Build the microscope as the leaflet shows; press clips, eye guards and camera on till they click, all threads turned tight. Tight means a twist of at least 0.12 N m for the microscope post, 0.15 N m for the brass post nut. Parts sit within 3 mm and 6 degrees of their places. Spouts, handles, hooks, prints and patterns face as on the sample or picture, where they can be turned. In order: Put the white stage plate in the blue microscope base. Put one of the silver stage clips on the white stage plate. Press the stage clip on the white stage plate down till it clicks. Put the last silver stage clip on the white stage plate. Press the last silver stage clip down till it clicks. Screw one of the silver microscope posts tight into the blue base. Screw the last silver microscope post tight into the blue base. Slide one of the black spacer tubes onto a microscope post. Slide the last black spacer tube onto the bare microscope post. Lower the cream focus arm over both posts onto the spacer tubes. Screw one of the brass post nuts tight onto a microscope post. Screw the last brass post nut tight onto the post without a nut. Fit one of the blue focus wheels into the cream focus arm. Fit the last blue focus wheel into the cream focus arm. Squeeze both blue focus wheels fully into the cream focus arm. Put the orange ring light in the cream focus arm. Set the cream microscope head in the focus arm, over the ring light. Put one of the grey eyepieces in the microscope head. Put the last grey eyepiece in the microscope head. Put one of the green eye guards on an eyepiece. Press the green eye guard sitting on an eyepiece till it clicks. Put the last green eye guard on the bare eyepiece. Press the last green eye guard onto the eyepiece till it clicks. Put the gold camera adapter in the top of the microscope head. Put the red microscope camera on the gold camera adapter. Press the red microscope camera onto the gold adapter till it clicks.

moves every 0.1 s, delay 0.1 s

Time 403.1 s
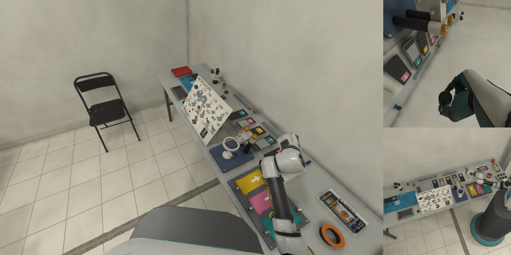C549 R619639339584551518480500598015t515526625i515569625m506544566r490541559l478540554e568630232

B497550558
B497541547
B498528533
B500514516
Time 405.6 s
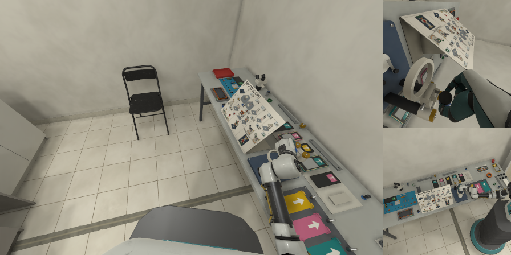C549 R620646338585549518480500598015t515526624i515569625m506544566r490541559l478540554e569631230

R499502501
R499503501
R499503500
hold
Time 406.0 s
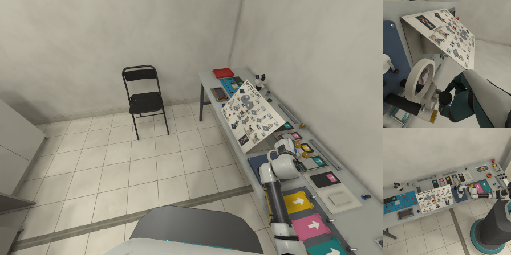C549 R620647338585549518480500598015t515526624i515569625m506544566r490541559l478540554e569631230

hold
R499499500
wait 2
Rt500503499i501497499
Rt501500500i500499500
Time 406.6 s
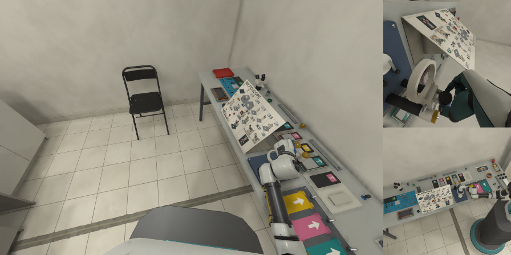C549 R620647338585549518480500598015t515526624i515569625m506544566r490541559l478540554e569631230

Rt500498500i500502500
Rt500496500i500504500
Rt500496500i500504500
Rt500496500
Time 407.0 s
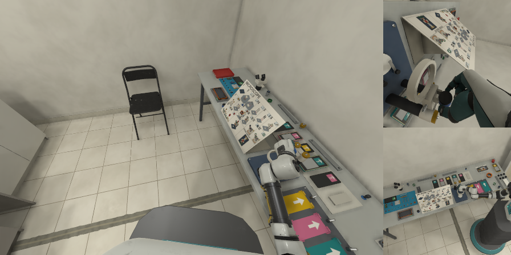C549 R620647338585549518480500598019t515524624i515572625m506544566r490541559l478540554e569631230

Ri500501500
hold
hold
hold
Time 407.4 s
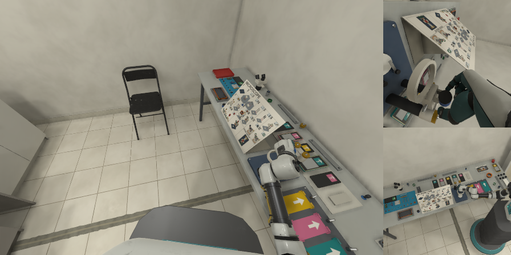C549 R620647338585549518480500598024t515520624i515574625m506544566r490541559l478540554e569631230

R500497500499500505500i500499500m500500502r500500501l500500501
R500497500498500511500m500500505r500499503l500500502
R501495501497499516500m500500505r500498503
R501496501496499518500r500499503l500500502
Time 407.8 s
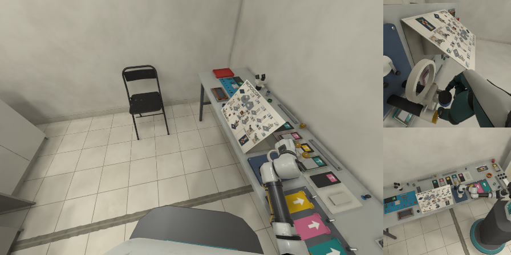C549 R620647338582555517480500598023t515520624i515574625m506543568r490541560l478540555e571630230

R501495501496499519500
R501496501495500520500l500500501
R501495501495500520500m500500501r500500502l500500501
R502496501495500520500m500500502l500500502
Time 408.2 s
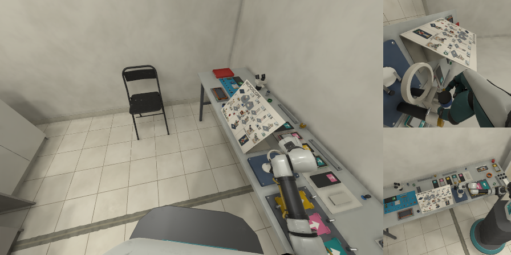C549 R620647338563576514479500598023t515520624i515574625m506544571r490540563l478540557e584625233

R502495501496500520500m500500502r500500502
R502496500496500520500m500500502
R502496500496500519500l501499501
R501497500497500517500l501499501
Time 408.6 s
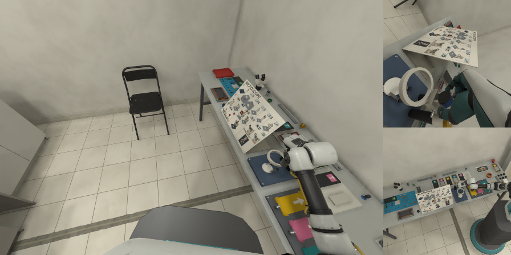C549 R621647338541591509479500598023t515520624i515574625m506543574r490540565l478540558e596617234

R500497501497500513500
R500498500498500510500
hold
hold
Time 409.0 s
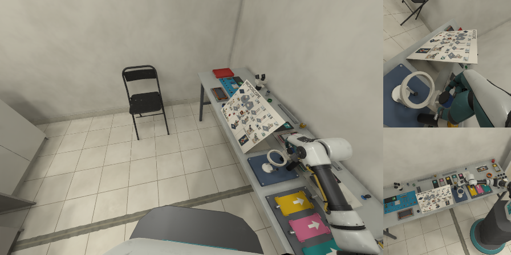C549 R620646338526596505479500598023t515520624i515574625m506543574r490540566l479539559e601612235

R499498500
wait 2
R499499501500499500500t500505500i500495500
R499500501
Rt500505500i500495500
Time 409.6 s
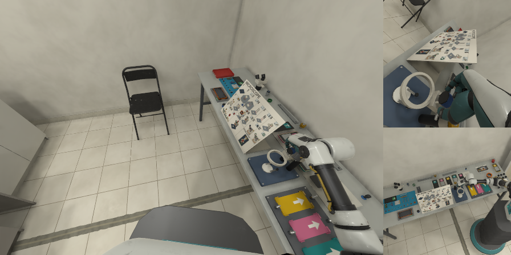C549 R621646338525597506478500598020t515522624i515572626m506543574r490540566l479539559e601612235

R498499500500500499500t500501500i500499500
Rt501504499i501495499
Rt501508498i501491498m500500498r500501498l500500498
R499499500t501511497i501488497m500500497r500500497
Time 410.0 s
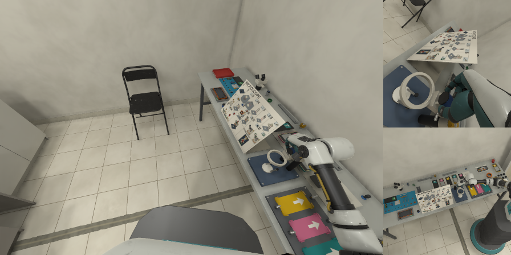C549 R620647339526596506478500598017t515524624i515570626m506543574r490540566l479539559e601612235

Rm500500497l501500497
Rt501510498i501488497m500500497r500500497
Rt501510498m500500497r500500497l501501498
Rm500500497l500500498
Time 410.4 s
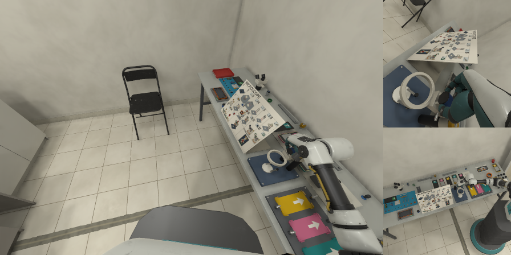C549 R620647339526596506478500598016t515525624i515569625m507543571r490540563l479539556e601612235

Rm500500497r500500497l500500498
hold
Rm500500497r500501497l500501498
R499492500
R499482499
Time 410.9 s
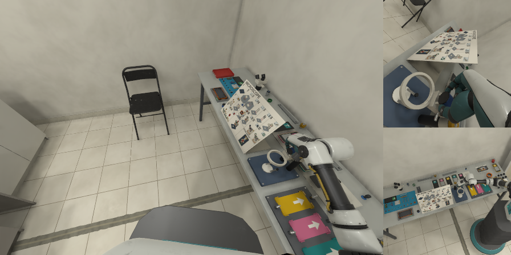C549 R620647339526596506478500598016t515525624i515569625m507544566r491541558l479540553e601612235

R500478497502504499500m500501498r499501498l500501498
R501485492505509498500
R501495487508515496500
R501499485509517495500t500510498m500501499r500502499
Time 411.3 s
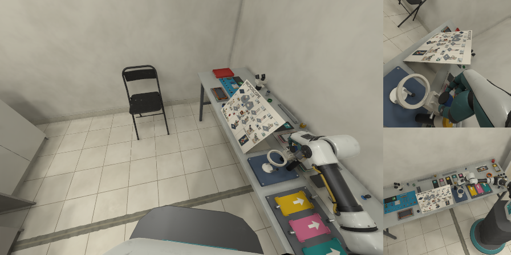C549 R621641337528596508485496599016t515525624i515569625m507544563r490542556l478541551e604610230

R501501484510518495500
R502501485510518495500
R502502485510519495500
R502502485510519495500
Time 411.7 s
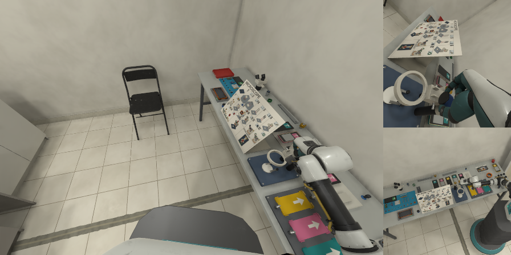C549 R623641331536592512508484598017t514525624i515569625m507545563r490543556l478541551e599613222

R502502485510519495500
R502502485510518495500
R502502485510518494500
R502502485510519494500
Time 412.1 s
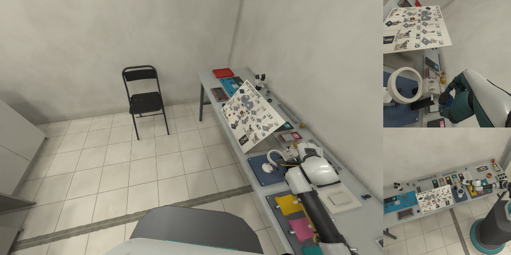C549 R624642325545588515530470590017t514525624i515569625m507545563r490543556l478541551e591619217

R502502486510519494500
R502502486510519495500
R503502485510519495500
R503502486510519495500
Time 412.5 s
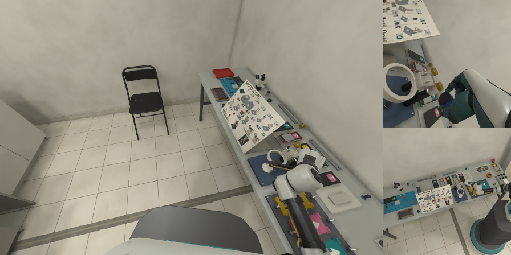C549 R626643320554583514549455575017t514525624i515569625m507545563r490543556l478541551e581625215

R503502486510519495500
R502502487510518495500
R502502487509518495500
R502501487509517495500
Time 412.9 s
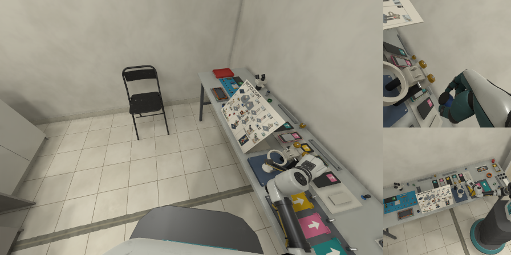C549 R627644315561578511561445557017t514525624i515569625m507545563r490543556l478541551e575627216

R502500490508514496500
R501500492506511497500
R501500495503507498500
hold
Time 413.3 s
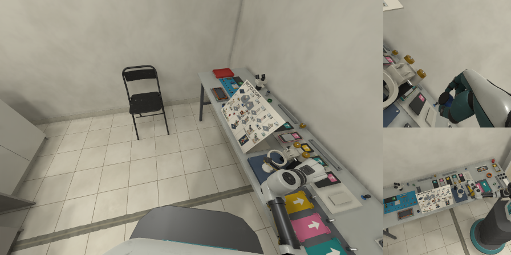C549 R629645310567574506567436537017t514525624i515569625m507545563r490543556l478541551e570629218

R499499500500501499500
hold
hold
B501501500
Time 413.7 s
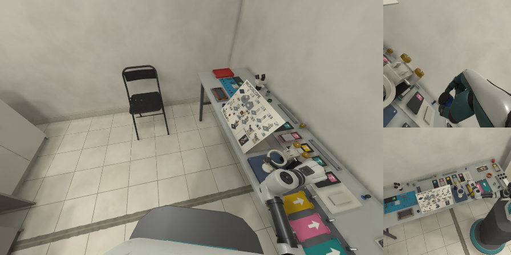C549 R629645309568573505567435535017t514525624i515569625m507545563r490543556l478541551e570630218

B506505499
B515514497
B526524495
B535532494
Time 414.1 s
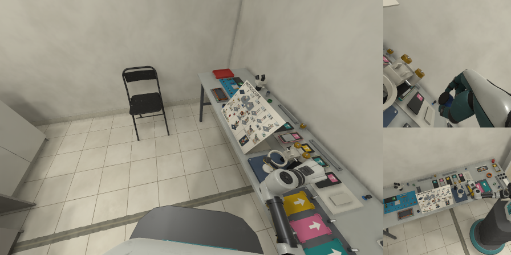C549 R628645311568573506567435535017t514525624i515569625m507545563r490543556l478541551e566630223

B542538493
B546542492
B547542492
B544539492
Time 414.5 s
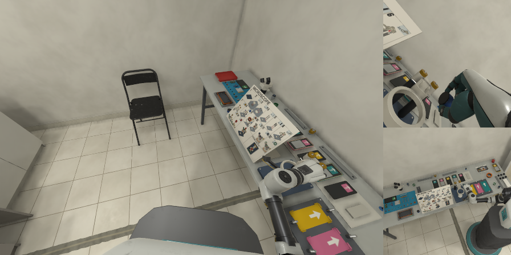C549 R628645310568573505567435536017t514525624i515569625m507545563r490543556l478541551e568630221

B538534493
B529526495
B519517497
B509508499
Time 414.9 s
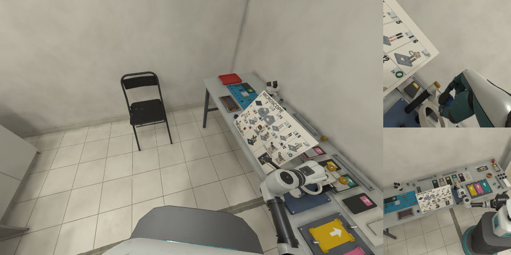C550 R630645309568573505567435536017t514525624i515569625m507545563r490543556l478541551e571629217

hold
hold
hold
hold
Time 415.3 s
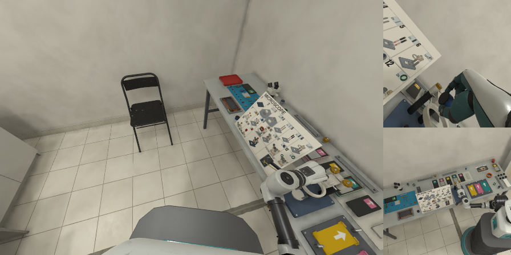C549 R629645309568573505567435535017t514525624i515569625m507545563r490543556l478541551e570629219

R496498503500500500500
hold
hold
hold
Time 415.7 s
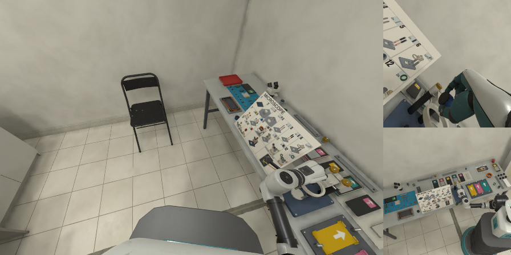C549 R629645309568573506567435536017t514525624i515569625m507545563r490543556l478541551e570630218

hold
hold
R506502509501505498500
R514505517501509497500
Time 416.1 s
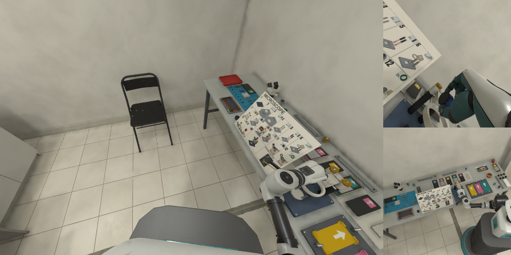C549 R629645310568573505567435535017t514525624i515569625m507545563r490543556l478541551e570630220

R520508525501513496500
R521508525501513496500
R518507522502511496500
R513504516501508497500
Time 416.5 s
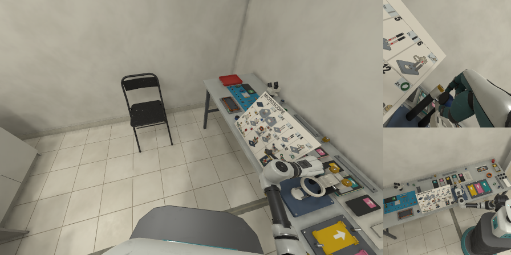C549 R637648317572569495568431523017t514525624i515569625m507545563r490543556l478541551e570630237

R506502508501505498500
hold
R499499499500500500500
hold
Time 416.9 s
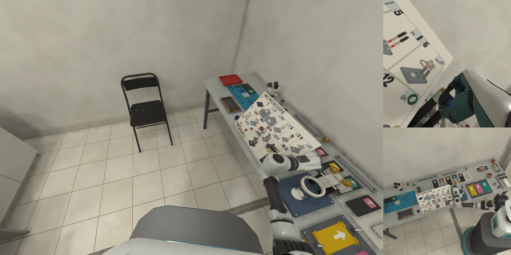C549 R639650320573568492568429518017t514525624i515569625m507545563r490543556l478541551e569630241

hold
R509507499
R517515499
R522519499
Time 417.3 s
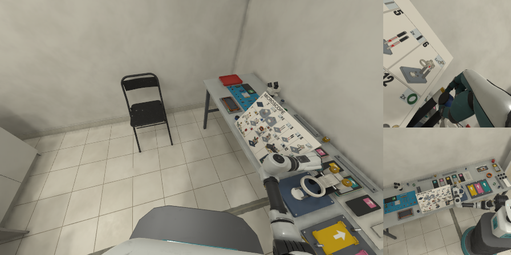C549 R641651320573568492568429519017t514525624i515569625m507545563r490543556l478541551e571629242

R518515499
R510509499
hold
hold
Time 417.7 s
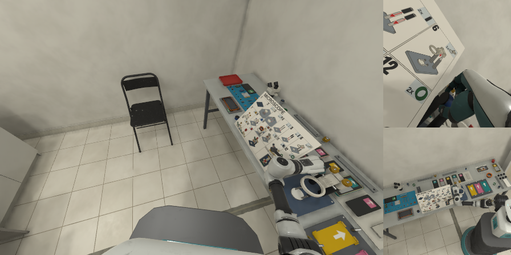C549 R647657320573568492568429519017t514525624i515569625m507545563r490543556l478541551e573628243

hold
hold
R503498501
R505498501
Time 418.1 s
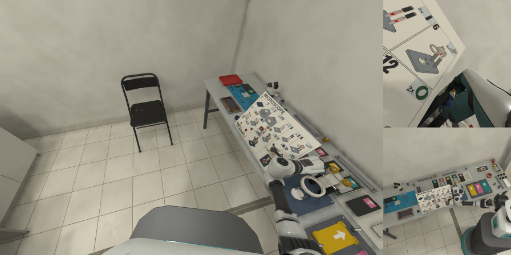C549 R647657320573568492568429519017t514525624i515569625m507545563r490543556l478541551e573628243

R505498501
hold
hold
R498498500
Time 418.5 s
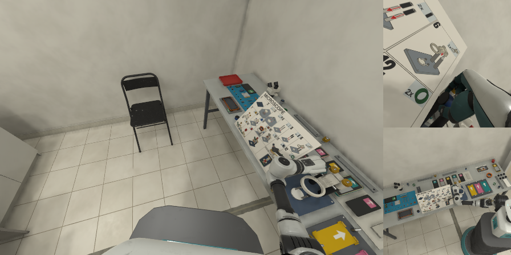C549 R649657320573568492568429519017t514525624i515569625m507545563r490543556l478541551e574628244

hold
hold
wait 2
R499499500499501500500
hold
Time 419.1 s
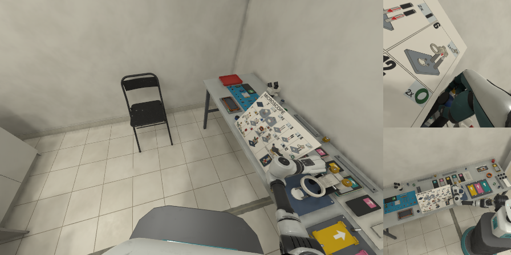C549 R649657320573568492568429519017t514525624i515569625m507545563r490543556l478541551e574628244

R499498499
R499498498
R500498497
R500498496
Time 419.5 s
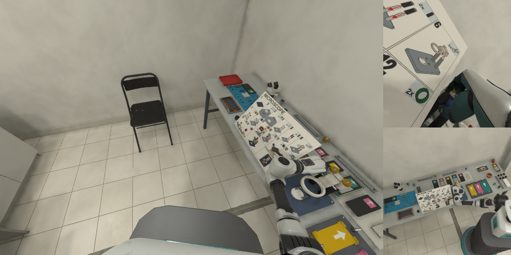C549 R649657320573568491568430519017t514525624i515569625m507545563r490543556l478541551e574628244

R500498496
R500498496
hold
R499498500
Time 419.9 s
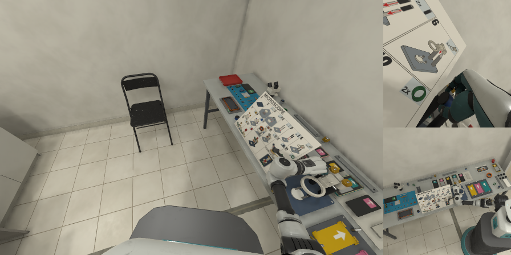C549 R649657319573568491568430519017t515525624i515568625m507545563r490543556l478541551e575628242

hold
hold
hold
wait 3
R499499499t501519495i503481495m500499501r500500501l500500501
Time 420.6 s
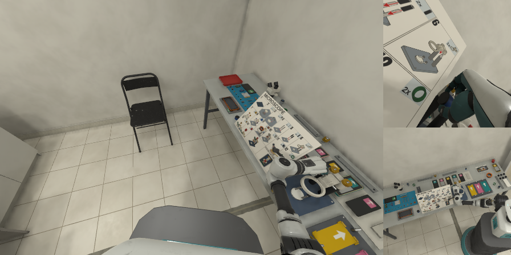C549 R649657319573568491568430519017t515525624i515568625m507545563r490543556l478541551e574628243

R499500499500500499500t502528491i505472490
Rt502529490
R499500498t503529490i504472489
R500498497m500501499r500500499l500500499
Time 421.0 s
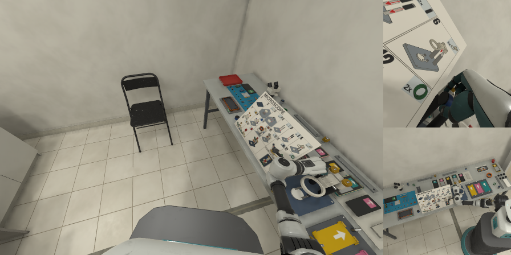C549 R649658319573567491568429519014t513526624i520567625m507544564r490543557l478541552e574628243

R500498497t505528490
R501497497
R501498496499499499500t507529490
R501498495
